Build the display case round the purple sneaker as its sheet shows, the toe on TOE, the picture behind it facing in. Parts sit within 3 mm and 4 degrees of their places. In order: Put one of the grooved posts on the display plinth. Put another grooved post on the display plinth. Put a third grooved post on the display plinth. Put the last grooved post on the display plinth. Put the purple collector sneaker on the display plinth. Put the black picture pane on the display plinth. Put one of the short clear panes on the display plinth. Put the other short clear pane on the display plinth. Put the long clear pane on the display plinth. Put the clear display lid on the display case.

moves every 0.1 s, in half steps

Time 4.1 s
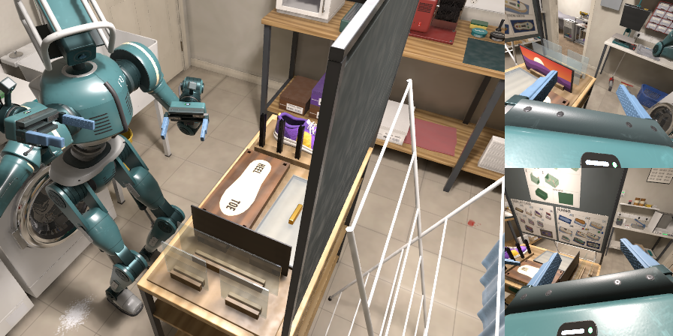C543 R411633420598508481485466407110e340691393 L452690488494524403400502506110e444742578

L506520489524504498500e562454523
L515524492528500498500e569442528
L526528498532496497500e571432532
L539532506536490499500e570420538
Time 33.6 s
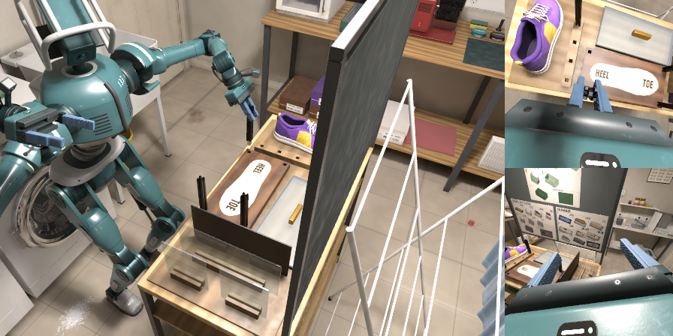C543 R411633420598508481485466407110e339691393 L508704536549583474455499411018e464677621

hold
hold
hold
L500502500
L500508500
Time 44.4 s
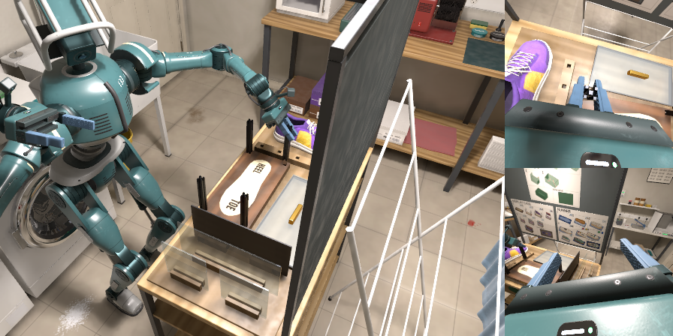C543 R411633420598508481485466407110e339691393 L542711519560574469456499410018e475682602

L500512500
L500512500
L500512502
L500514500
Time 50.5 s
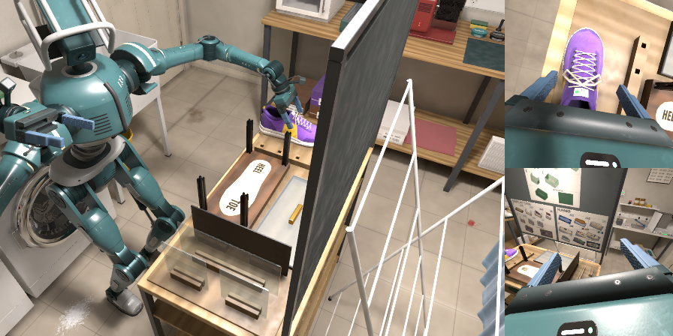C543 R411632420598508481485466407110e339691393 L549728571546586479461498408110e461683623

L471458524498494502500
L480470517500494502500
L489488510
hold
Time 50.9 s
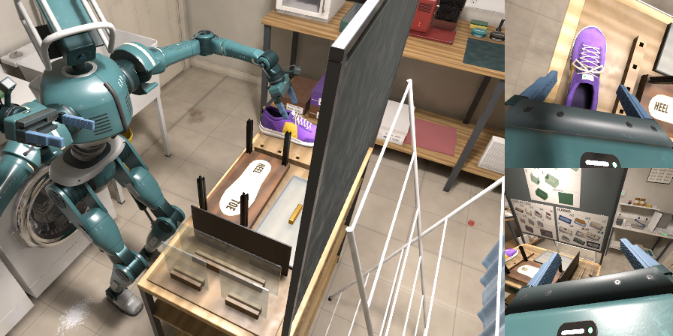C543 R411632420598508481485466407110e339691393 L545722574546587480465497407110e457680627

hold
hold
L502522500
L504542501500500498500
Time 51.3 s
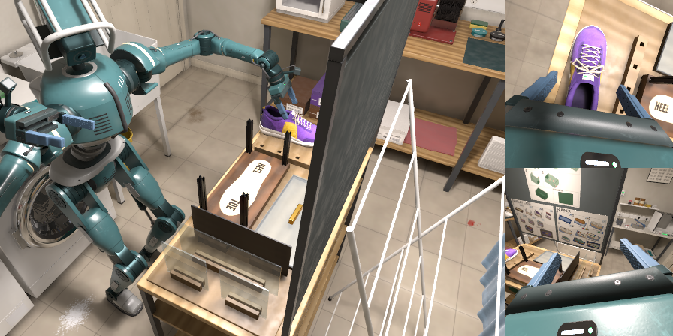C543 R411632420598508481485466407110e339691393 L545723574546587480465497407110e457681627

L506558501
L506560501502498498500
L504556499
L504544499
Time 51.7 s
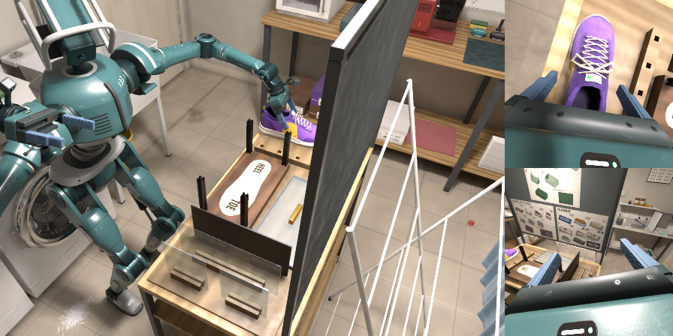C543 R411632420598508481485466407110e339691393 L546734575547586481465498406110e458683626

L502526500
L500512500
L500502500
hold
hold
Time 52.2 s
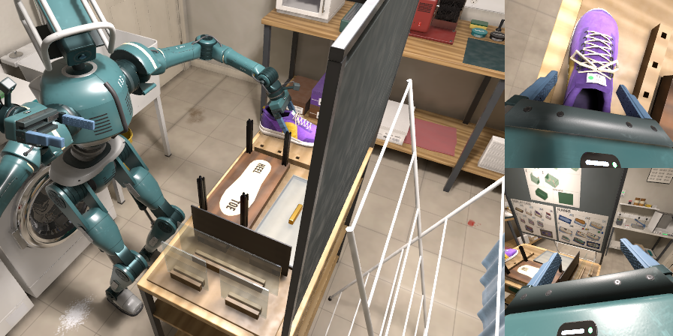C543 R411633420598508481485466407110e339691393 L546739574547586481465498406110e458684626

L500500500500500500460
L500500500500500498460
L500500500500500498460
L500500500500500500460
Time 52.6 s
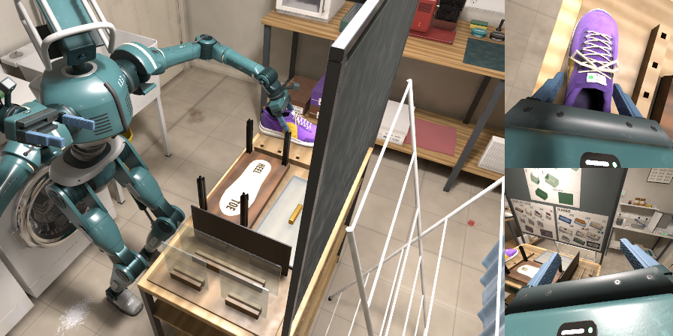C543 R411632420598508481485466407110e339691393 L546739574548586481465498406084e458684626

L500500500500500500460
L500500500500500500460
L500500500500500500490
L500500500500500500490
L500500500500500500490
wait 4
L500478500e500486502
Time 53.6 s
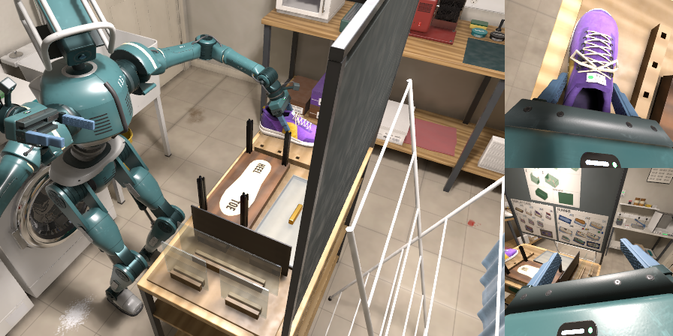C543 R411633420598508481485466407110e339691393 L546739574547586481465498406078e458684626

L500452500500504500500
L502418498500516498500
L497402496500528498500
L499390494500536498500
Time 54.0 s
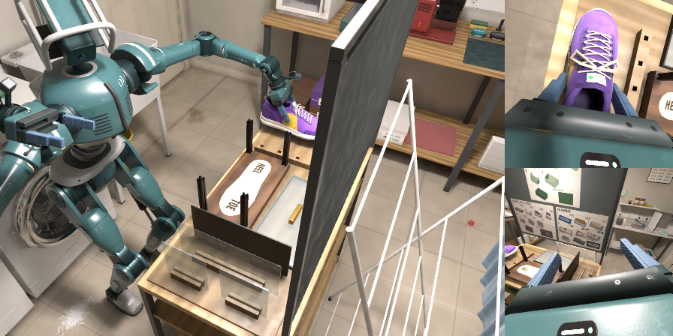C543 R411633420598508481485466407110e339691393 L546725574545586476455499411078e457680627

L499388494500538498500
L499386494498538498500
L497388496498538498500
L495392497500538498500
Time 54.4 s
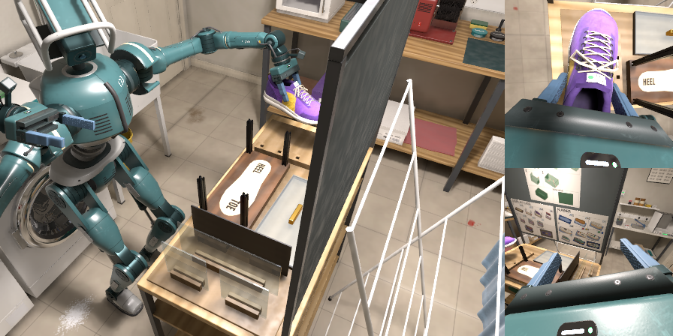C543 R411632420598508481485466407110e339691393 L545702574537586465432499427078e460677624

L497400494500534498500
L497420496500526500500
L498446498500518500500
L500474500
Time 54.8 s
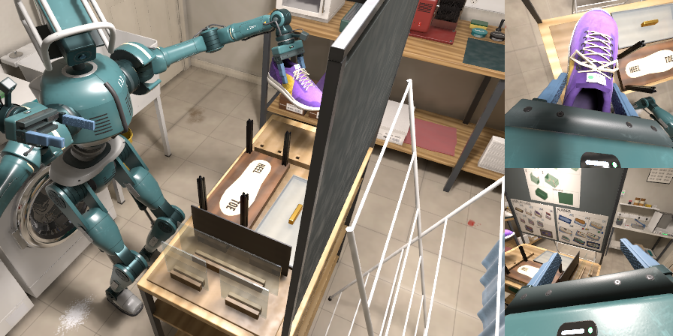C543 R411633420598508481485466407110e339691393 L544686573529586459419499442078e465672618

L500494500498502498500
hold
hold
hold
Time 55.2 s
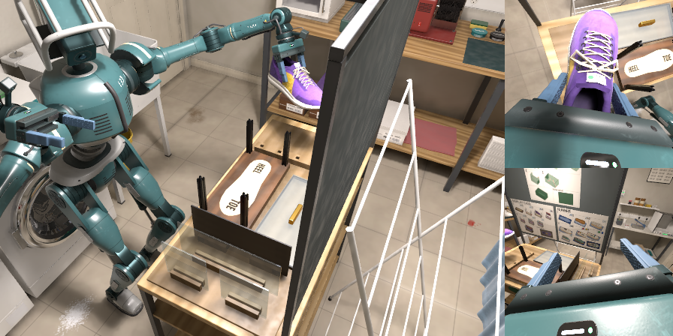C543 R411633421598508481485466407110e339691393 L544685573529586458418499443078e465672618

L489498479500508500500
L477498457500516500500
L465498430500526498500
L457498415498534498500
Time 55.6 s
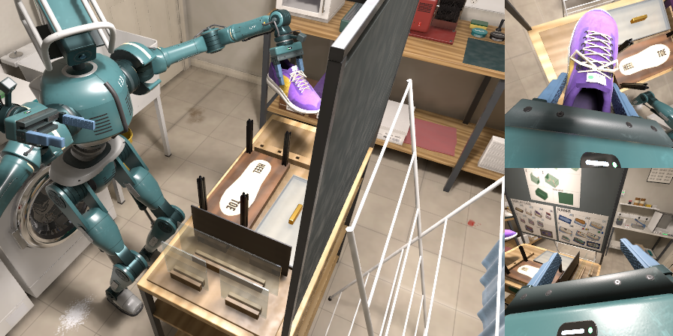C543 R411633420598508481485466407110e339691393 L541685565524586455413499451078e466673617

L450500406498538500500
L448498405498538500500e515496478
L447498403500538500500
L449498402500538500500
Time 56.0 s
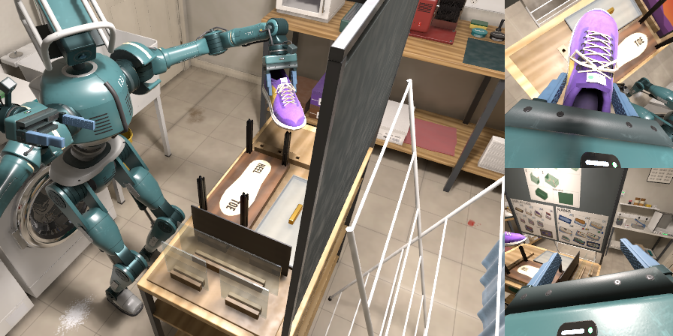C543 R411632420598508481485466407110e340691393 L530686545511586450403500477078e470673612

L449500402500538500500
L449498404498538500500
L448498405498538500500
L448498405498538500500
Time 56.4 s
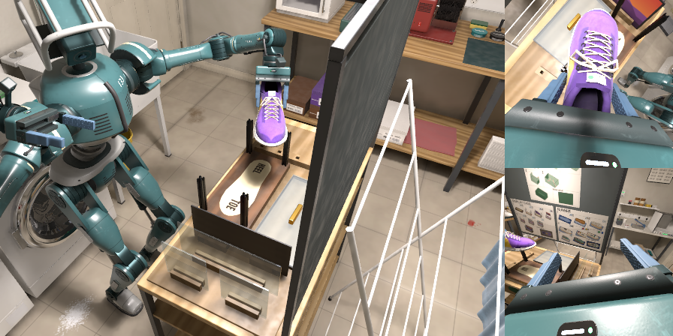C543 R411633420598508481485466407110e340691393 L519686525497586449400500505078e475673602

L448498405498538500500
L450500408498538500500
L453508414498538500500
L456518424500536498500
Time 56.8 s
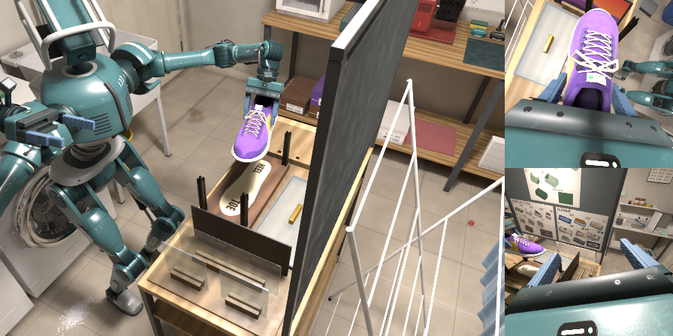C543 R411633420598508481485466407110e340691393 L509687505483586452405500533078e480673587

L467544440500526498500
L477568457498514500500
L489588479
L495594493
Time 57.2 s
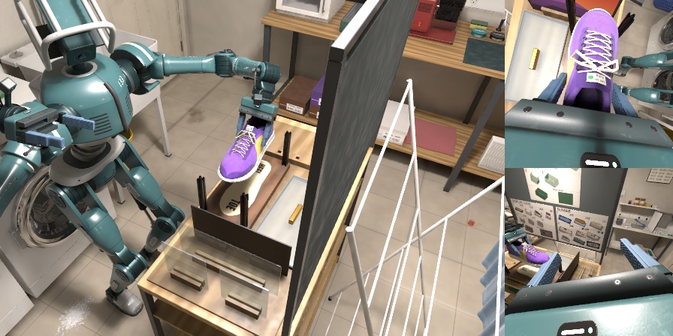C543 R411633420598508481485466407110e340691393 L504698496477586454410500544078e481679582

L500596502500500500500e494540517
L500590502e494532515
L500572502
L498548500
